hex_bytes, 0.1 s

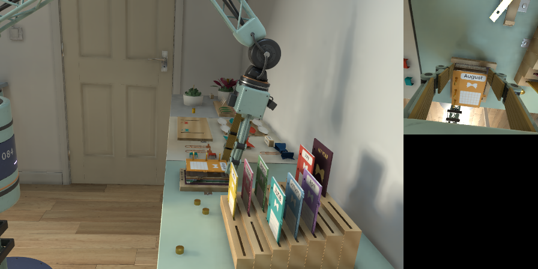R 110 396 1007, -21 98 -1, 6 0 -100, 90. Base. Camera 466, 2 30 95, 100 -6 0

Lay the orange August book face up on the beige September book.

80F8018418008008008BF800800800
